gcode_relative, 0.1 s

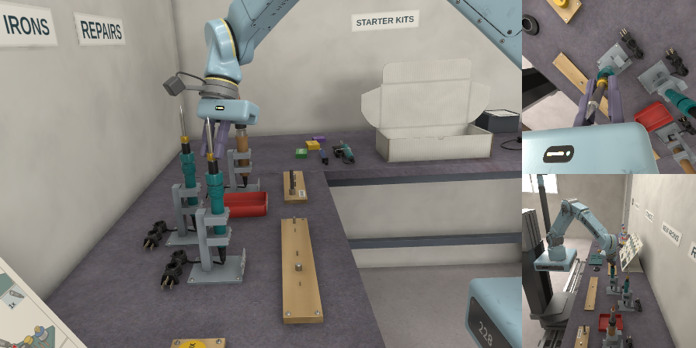R 542 -310 235, 22 37 -90, 87 -49 1, 16. Base. Camera 411 347 404, 6 -95 -31, -100 -4 -7

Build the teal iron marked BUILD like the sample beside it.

G91 G1 X-1.6 Y-1.3 Z-0.1 A0.5 B0.0 C-9.2 S10.1
